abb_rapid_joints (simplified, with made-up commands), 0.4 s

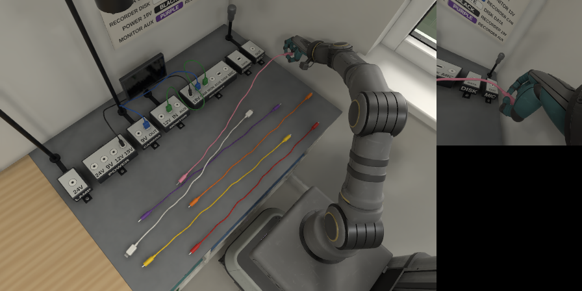R joints 40 36 -11 85 -97 -34 98, 536 -362 940, 39 8 -92, 85 -41 32, 1, tips 15 29 90, 15 47 92, 5 38 53. Torso joints 493. Base. Camera 213 326 1655, 29 -34 -90, -69 -72 5
MoveAbsJ [40.2,36.3,-10.9,85.2,-96.5,-34.4,97.9], v10, fine, tool0;
g_MoveTo 0.7;
Set_thumb [15.3,29.3,89.9];
Set_index [15.4,47.2,91.9];
Set_middle [5.0,38.0,52.6];
Set_torso [493.3];
Set_base [0.0,0.0,0.0];

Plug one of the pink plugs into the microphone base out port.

MoveAbsJ [44.3,39.0,-4.4,87.1,-73.3,-32.6,92.9], v80, fine, tool0;
g_MoveTo 0.0;
Set_thumb [18.2,49.9,75.1];
Set_index [20.0,26.5,75.5];
Set_base [0.0,0.1,0.0];
